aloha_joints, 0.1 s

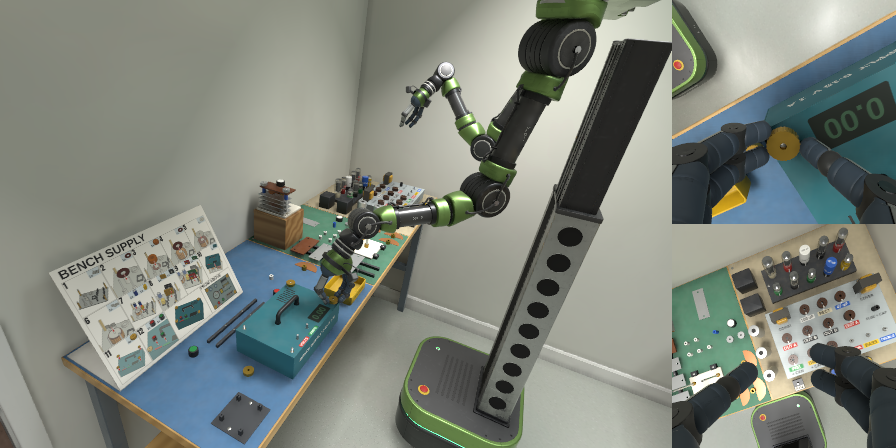R joints 17 12 128 48 -110 110, 534 -266 1243, 37 -4 -93, -26 -96 -6, 42, tips 0 -30 145, 12 29 147, -12 29 146. L joints 39 6 77 -16 -45 -156, 437 538 896, -1 0 -100, 56 83 0, 23, tips 0 21 145, 12 -19 146, -12 -19 146. Torso joints 828. Base. Camera 111 1299 1556, 36 -81 -46, -89 -45 9
[0.683, 0.096, 1.351, -0.271, -0.792, -2.723, 0.18, 0.000, 0.021, 0.145, 0.012, -0.019, 0.146, -0.012, -0.019, 0.146, 0.290, 0.208, 2.227, 0.830, -1.917, 1.918, 0.33, 0.000, -0.030, 0.145, 0.012, 0.029, 0.147, -0.012, 0.029, 0.146, 0.828, 0.000, 0.000, 0.000]

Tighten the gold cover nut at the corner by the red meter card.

[0.684, 0.096, 1.358, -0.270, -0.798, -2.726, 0.21, 0.000, 0.022, 0.145, 0.012, -0.021, 0.146, -0.012, -0.021, 0.146, 0.291, 0.208, 2.226, 0.831, -1.917, 1.919, 0.33, 0.000, -0.030, 0.145, 0.012, 0.029, 0.147, -0.012, 0.029, 0.146, 0.828, 0.000, 0.000, 0.000]
